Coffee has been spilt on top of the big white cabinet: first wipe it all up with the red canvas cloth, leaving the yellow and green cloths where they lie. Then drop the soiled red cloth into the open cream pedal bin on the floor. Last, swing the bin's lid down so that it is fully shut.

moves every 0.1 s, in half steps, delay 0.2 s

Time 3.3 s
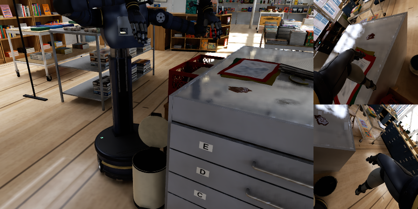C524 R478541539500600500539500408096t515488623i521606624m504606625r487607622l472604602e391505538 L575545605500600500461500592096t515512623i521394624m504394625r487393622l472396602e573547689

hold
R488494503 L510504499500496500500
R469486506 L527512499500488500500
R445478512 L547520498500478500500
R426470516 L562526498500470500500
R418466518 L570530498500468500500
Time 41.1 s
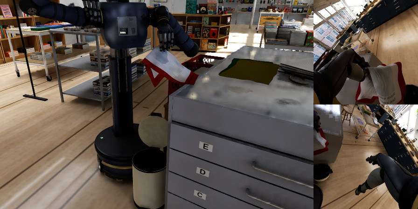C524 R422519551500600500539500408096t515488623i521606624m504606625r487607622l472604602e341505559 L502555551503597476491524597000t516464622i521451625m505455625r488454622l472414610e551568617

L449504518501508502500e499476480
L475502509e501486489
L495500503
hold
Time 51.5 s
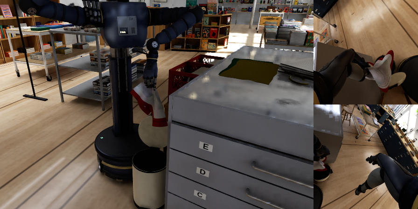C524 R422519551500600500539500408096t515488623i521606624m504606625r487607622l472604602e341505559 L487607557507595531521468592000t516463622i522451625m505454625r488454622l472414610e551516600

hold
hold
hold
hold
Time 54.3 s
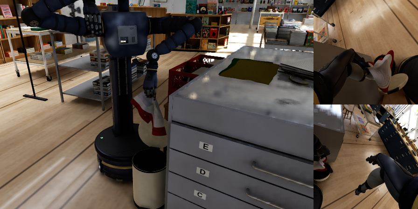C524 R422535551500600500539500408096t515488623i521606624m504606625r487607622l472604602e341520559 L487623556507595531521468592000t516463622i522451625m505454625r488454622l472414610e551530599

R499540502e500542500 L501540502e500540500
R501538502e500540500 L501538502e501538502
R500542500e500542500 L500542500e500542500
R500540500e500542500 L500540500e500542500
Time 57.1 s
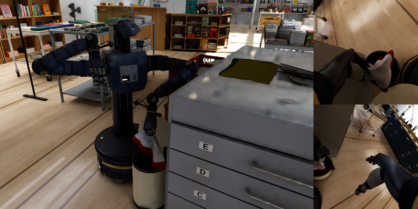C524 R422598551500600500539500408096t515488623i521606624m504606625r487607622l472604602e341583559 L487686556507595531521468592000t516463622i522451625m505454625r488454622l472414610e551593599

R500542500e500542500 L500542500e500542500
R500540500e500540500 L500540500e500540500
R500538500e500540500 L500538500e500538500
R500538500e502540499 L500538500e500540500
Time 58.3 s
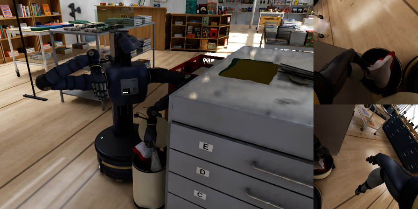C524 R422619551500600500539500408096t515488623i521606624m504606625r487607622l472604602e341605558 L487707557507595531521468592000t516463622i522451625m505454625r488454622l472414610e551615600

R500502500
hold
hold
hold
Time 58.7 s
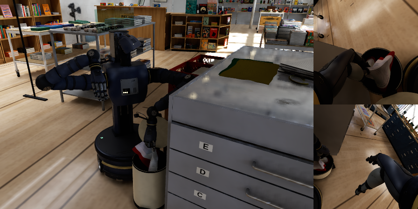C524 R422619551500600500539500408096t515488623i521606624m504606625r487607622l472604602e341605559 L487707557507595531521468592000t516463622i522451625m505454625r488454622l472414610e551615600

hold
hold
R500502500 L500502500
R500510500e500510500 L500510500e500510500
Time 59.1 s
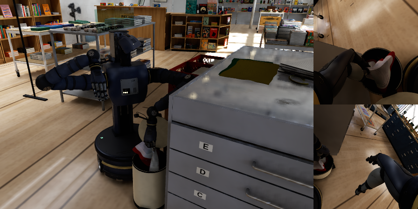C524 R422619551500600500539500408096t515488623i521606624m504606625r487607622l472604602e341605559 L487707557507595531521468592000t516463622i522451625m505454625r488454622l472414610e551616600

R500524500e500524500 L500524500e500524500
R500538500e498536501 L500538500e500538500
R500548500e496542501 L500548500e499546498
R500542500e498540501 L500542500e499540498
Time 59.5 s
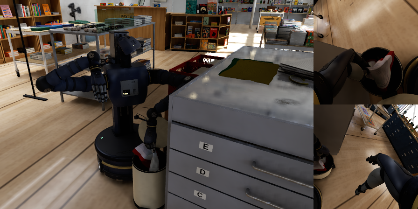C524 R422623551500600500539500408096t515488623i521606624m504606625r487607622l472604602e341608559 L487711557507595531521468592000t516463622i522451625m505454625r488454622l472414610e551618600

R500536500e500536500 L500536500e500534500
R501536502e500536500 L500534500e500534500
R501538502e500538500 L500536500e500536500
R500538500e500540500 L500538500e500538500
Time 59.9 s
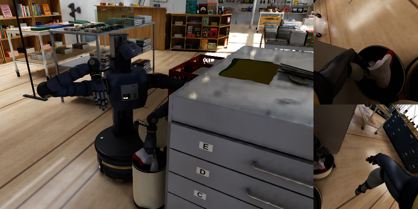C524 R422632551500600500539500408096t515488623i521606624m504606625r487607622l472604602e341617559 L487720557507595531521468592000t516463622i522451625m505454625r488454622l472414610e551627599

R500538500e500540500 L500538500e500540500
R500540500e500540500 L500538500e500540500
R500536500e500538500 L500534500e500538500
R498524501e504532499 L500524500e501530502
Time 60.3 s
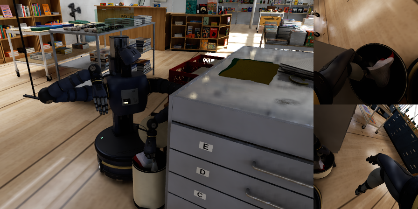C524 R422641551500600500539500408096t515488623i521606624m504606625r487607622l472604602e341625559 L487729557507595531521468592000t516463622i522451625m505454625r488454622l472414610e551636599

L500510500
hold
hold
hold
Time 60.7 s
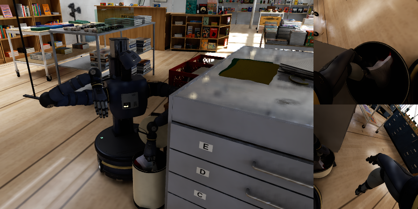C524 R422645551500600500539500408096t515488623i521606624m504606625r487607622l472604602e341632559 L487733557507595531521468592000t516463622i522451625m505454625r488454622l472414610e551642600

hold
hold
hold
hold
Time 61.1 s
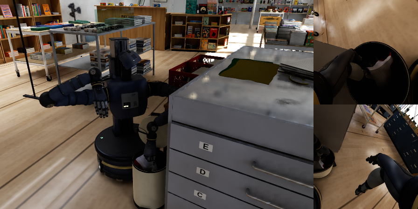C524 R422645551500600500539500408096t515488623i521606624m504606625r487607622l472604602e341632559 L487733557507595531521468592000t516463622i522451625m505454625r488454622l472414610e551642600

hold
hold
hold
hold
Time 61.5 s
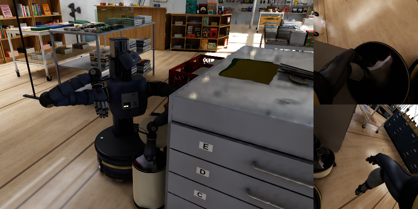C524 R422645551500600500539500408096t515488623i521606624m504606625r487607622l472604602e341632559 L487733557507595531521468592000t516463622i522451625m505454625r488454622l472414610e551642600

hold
hold
hold
hold
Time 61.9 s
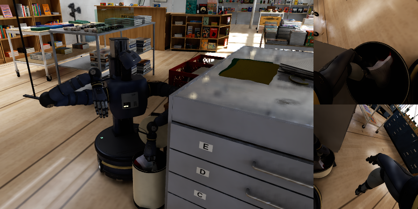C524 R422645551500600500539500408096t515488623i521606624m504606625r487607622l472604602e341632559 L487733557507595531521468592000t516463622i522451625m505454625r488454622l472414610e551642600

hold
hold
L500498500t504465481i496525486m501511493r500499500
L500496500t502476489i498514493m500501497r499492501l501501500
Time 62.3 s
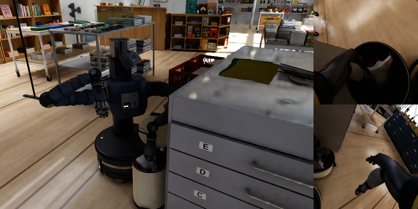C524 R422645551500600500539500408096t515488623i521606624m504606625r487607622l472604602e341632559 L487734557507595531521468592000t516463622i522451625m505454625r488454622l472414610e551642600

L500496500t500501499i499491500m499483500r498480502l500502500
L500494500t499519502i501475500m500472501r499475501l501507499
L500492500t500525503i503475499r500476500
L500492500t500520502m501484500r500487499l500501498
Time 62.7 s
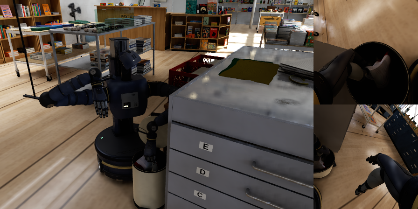C524 R422645551500600500539500408096t515488623i521606624m504606625r487607622l472604602e341632559 L487733557507595531521468592002t515462621i519445626m504444625r486440623l472418611e551642600

L500490500t500508501i500494500r501494499l500499499
L500482500t500501500m500497500
L499468502
L499452504501500498500
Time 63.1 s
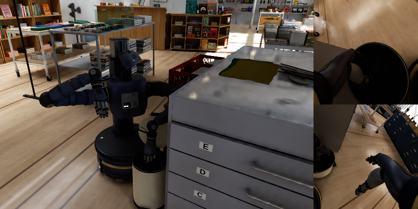C524 R422645551500600500539500408096t515488623i521606624m504606625r487607622l472604602e341632559 L487731556507595531521468592047t515485624i521422625m504423625r487423622l473420609e551641600

L502428506500500494500e497448511
L502410508500500492500e498438517
L502402508500500492500e497438519
L500404508500500492500e495438522
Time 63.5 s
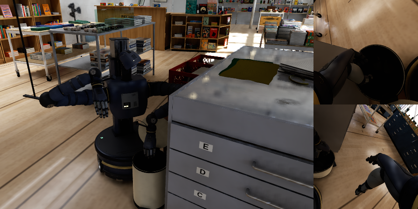C524 R422645551500600500539500408096t515488623i521606624m504606625r487607622l472604602e341632559 L487718558510594531520467592046t515484624i521423626m504423626r487422622l473421609e552633602

L500404508500500492500e494442522
L500404508500500494500e494446524
L501404510500500494500
L503404512500500492500
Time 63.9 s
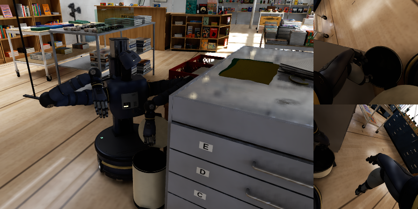C524 R422645551500600500539500408096t515488623i521606624m504606625r487607622l472604602e341632559 L488696559516594531517467593046t515484624i521423626m504423626r487422622l473421609e551620607

L505406519502500491500
L508408529502500491500e493452535
L511416543499500490500e497452544
L512424555499500490500e505458548
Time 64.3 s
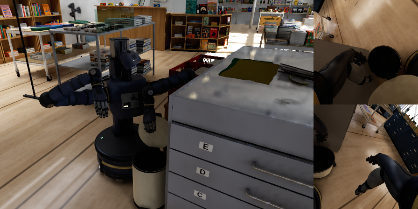C524 R422645551500600500539500408096t515488623i521606624m504606625r487607622l472604602e341632559 L489675563521593531515466593046t515484624i521423626m504423626r487422622l473421609e550609613

L518436568500500492500e512468555
L520448577500500492500e516474560
L523462585502500491500e518480561
L523474585502500491500
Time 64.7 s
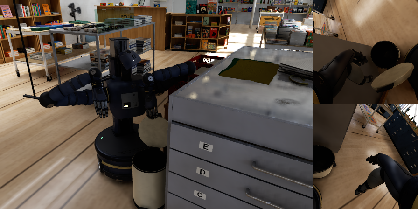C524 R422645551500600500539500408096t515488623i521606624m504606625r487607622l472604602e341632559 L492659576528591530513466593046t515484624i521423626m504423626r487422622l473421609e551600624

L518484568500500494500
L512490546501498496500
L506496523
L502500508
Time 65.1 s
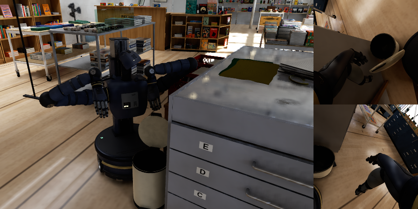C524 R422645551500600500539500408096t515488623i521606624m504606625r487607622l472604602e341632559 L497654593533590530511465593046t515484624i521423626m504423626r487422622l473421609e556597637

hold
hold
L499526498500502500500
L502552499499504498500
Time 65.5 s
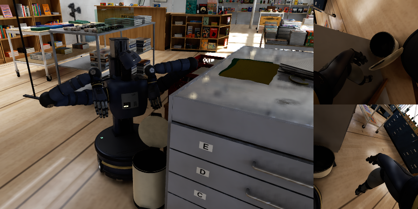C524 R422645551500600500539500408096t515488623i521606624m504606625r487607622l472604602e341632559 L498653595533589530510465593046t515484624i521423626m504423626r487422622l473421609e557597639

L502566499e504514482
L500568500e503514481
L499556498e503512481
L498540494
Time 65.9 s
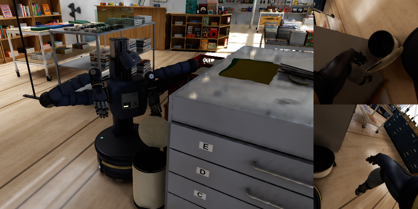C524 R422645551500600500539500408096t515488623i521606624m504606625r487607622l472604602e341632559 L498665595534589530512465593046t515484624i521423626m504423626r487422622l473421609e557599636

L495524483502500501500
L493514467505500503500
L488508447507498504500
L482508432509496504500
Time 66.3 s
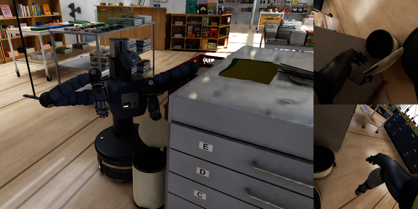C524 R422645551500600500539500408096t515488623i521606624m504606625r487607622l472604602e341632559 L497673592534589531512463592046t515484624i521423626m504423626r487422622l473421609e557602631

L480512423509498504500
L476516417512498505500t500499500e462516436
L473524414512498505500e457520433
L469532415512498505500
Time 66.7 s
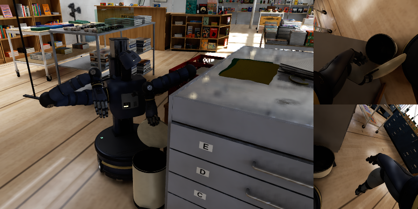C524 R422645551500600500539500408096t515488623i521606624m504606625r487607622l472604602e341632559 L493675577530587538511457589047t515484624i521423626m504423626r487422622l473421609e552605620

L470540417512498505500
L473548420512498505500
L472556427512498505500
L473562431512498505500
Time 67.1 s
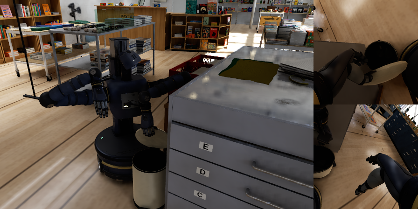C524 R422645551500600500539500408096t515488623i521606624m504606625r487607622l472604602e341632559 L486683558526584548512448585046t515484624i521423626m504423626r487422622l473421609e542611604

L479570435512498505500e452556451
L483576443510498506500
L487578452509500504500
L493580458511500503500
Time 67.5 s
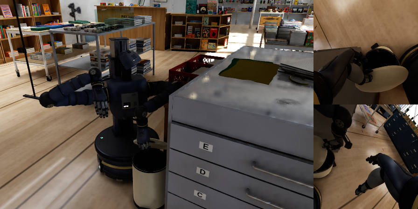C524 R422645551500600500539500408096t515488623i521606624m504606625r487607622l472604602e341632559 L481697543522579557512440579046t515484624i521423626m504423626r487422622l473421609e531624591

L497580466512498505500e473590476
L497576474510498506500e481598484
Re498500501 L499568482507500504500e479582489
L501556487507500502500e478566494
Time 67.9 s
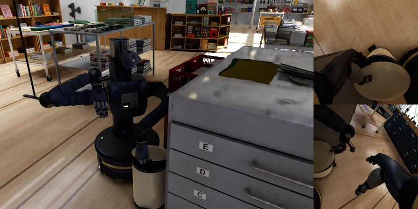C524 R422645551500600500539500408096t515488623i521606624m504606625r487607622l472604602e341632559 L479714535519575564514433573046t515484624i521423626m504423626r487422622l473421609e522641584

L502544491504500501500e483552498
L500536494502500501500e485542500
L501524498502500501500r500501499e490530501
L502518499e494524500
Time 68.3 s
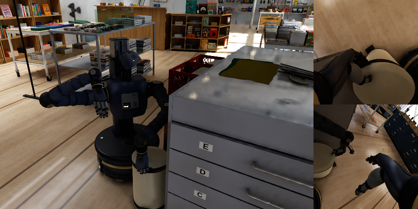C524 R422645551500600500539500408096t515488623i521606624m504606625r487607622l472604602e341632559 L479726532518571568516430570046t515484624i521423626m504423626r487422622l473420609e517657582

L501512498502500499500e492520502
L502510499i500501499r500501500
L500508500l499500500
L500506500e498512501
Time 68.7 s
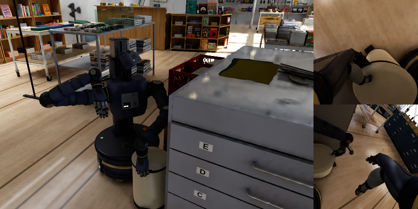C524 R422645551500600500539500408096t515488623i521606624m504606625r487607622l472604602e341632559 L479730532517570569516429568046t515484624i521422626m504423626r487422621l473420609e515663583

L500506500501500502500e499518502
L502508499
L500508500i500500501
L500508500
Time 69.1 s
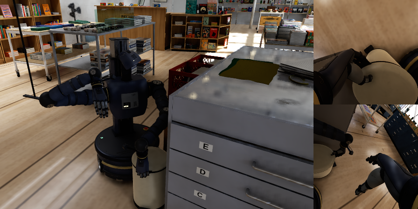C524 R422645551500600500539500408096t515488623i521606624m504606625r487607622l472604602e341632559 L479732532517570569516429568046t515484624i521423625m504423626r487422621l472420609e514666583

L500506500
L500506500r500499500
hold
hold
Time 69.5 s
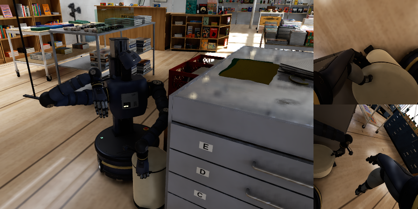C524 R422645551500600500539500408096t515488623i521606624m504606625r487607622l472604602e341632559 L479733532517570569516429568047t515484624i521423626m504423626r487423621l472420609e514667583

hold
L495500481t500508500i500492500m500492500r500492500l500492500
L490492461t500519500i500483500m500483500r500483500l501488499
R500500500 L486468456496500501500t500526499i500477500m500477500r500480500l501484496
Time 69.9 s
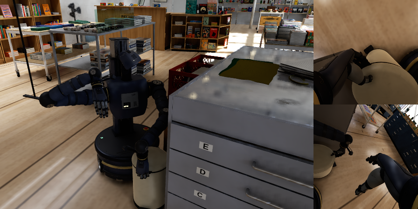C524 R422645551500600500539500408096t515488623i521606624m504606625r487607622l472604602e341632559 L479733531517570570516429568048t515485624i521423626m504422626r487422621l472420609e514667583

L489442459488498501500t500521498i500480498m500479499r500482500l501487495
L493422475482500503500t500510498l499488494
L500412492481500505500r500493500
L502408499481500505500m500499500
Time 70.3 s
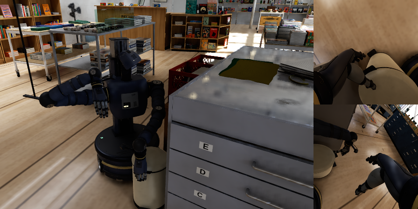C524 R422645551500600500539500408096t515488623i521606624m504606625r487607622l472604602e341632559 L476722522515575564517434573096t515512623i521397625m504395625r487397622l473399604e505661581

L501412502481500505500e562450508
L499432502485500504500
L501454502490500503500
L500476500
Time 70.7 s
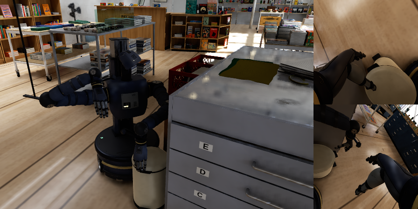C524 R422645551500600500539500408096t515488623i521606624m504606625r487607622l472604602e341632559 L476706522513584553519445581096t515512623i521397625m504394625r487393622l472397603e517653582

hold
hold
hold
hold
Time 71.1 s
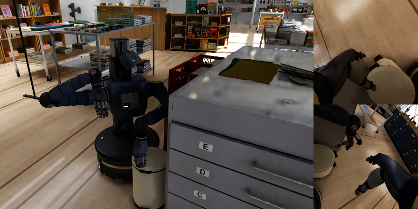C524 R422645551500600500539500408096t515488623i521606624m504606625r487607622l472604602e341632559 L476701522512585551519447583096t515512623i521397625m504394625r487393622l472397603e520650583

hold
hold
hold
hold
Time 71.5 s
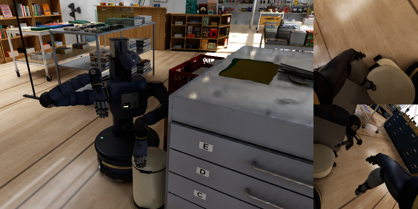C524 R422645551500600500539500408096t515488623i521606624m504606625r487607622l472604602e341632559 L476702522512585551519447583096t515512623i521397625m504394625r487393622l472397603e520650583

hold
hold
hold
hold
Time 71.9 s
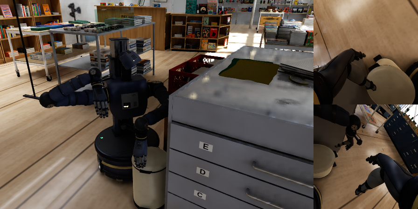C524 R422645551500600500539500408096t515488623i521606624m504606625r487607622l472604602e341632559 L476702522512585551519447583096t515512623i521397625m504394625r487393622l472397603e520650583

hold
hold
hold
hold
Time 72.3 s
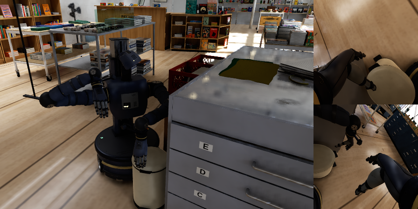C524 R422645551500600500539500408096t515488623i521606624m504606625r487607622l472604602e341632559 L476702522512585551520447583096t515512623i521396625m504394625r487393622l472397603e520650583

hold
hold
hold
hold
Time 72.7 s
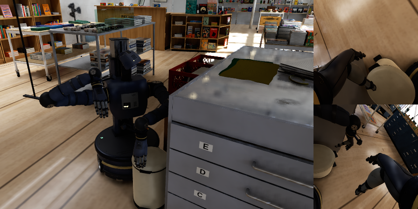C524 R422645551500600500539500408096t515488623i521606624m504606625r487607622l472604602e341632559 L476702522512585551520447583096t515512623i521396625m504394625r487393622l472396603e520650583

hold
hold
hold
hold
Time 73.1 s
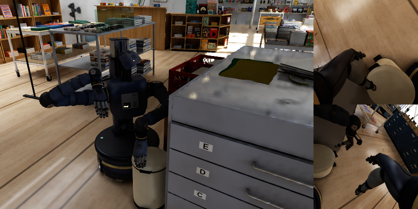C524 R422645551500600500539500408096t515488623i521606624m504606625r487607622l472604602e341632559 L476702522512585551520447583096t515512623i521396625m504394625r487393622l472396603e520650583

hold
hold
hold
hold
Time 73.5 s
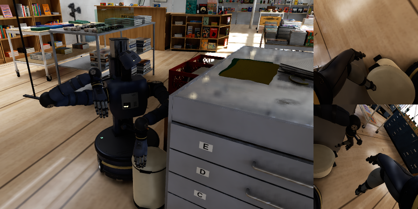C524 R422645551500600500539500408096t515488623i521606624m504606625r487607622l472604602e341632559 L476702522512585551520447583096t515512623i521396625m504394625r487393622l472396603e520650583

hold
hold
hold
hold
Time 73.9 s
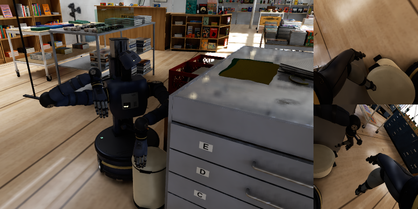C524 R422645551500600500539500408096t515488623i521606624m504606625r487607622l472604602e341632559 L476702522512585551520447583096t515512623i521396625m504394625r487393622l472396603e520650583

hold
hold
hold
hold
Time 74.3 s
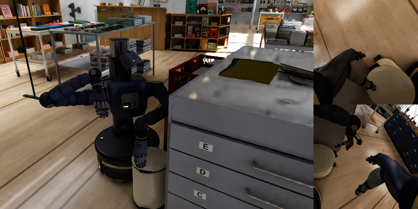C524 R422645551500600500539500408096t515488623i521606624m504606625r487607622l472604602e341632559 L476702522512585551519447583096t515512623i521396625m504394625r487393622l472396603e520650583

hold
hold
hold
hold
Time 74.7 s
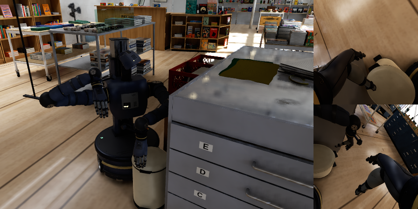C524 R422645551500600500539500408096t515488623i521606624m504606625r487607622l472604602e341632559 L476702522512585551519447583096t515512623i521396625m504394625r487393622l472396603e520650583

hold
hold
hold
hold
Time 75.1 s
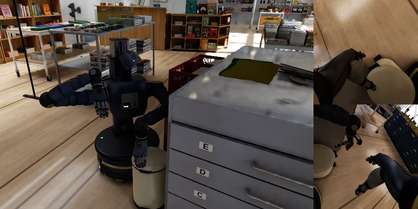C524 R422645551500600500539500408096t515488623i521606624m504606625r487607622l472604602e341632559 L476702522512585551520447583096t515512623i521396625m504394625r487393622l472396603e520650583

hold
hold
hold
hold
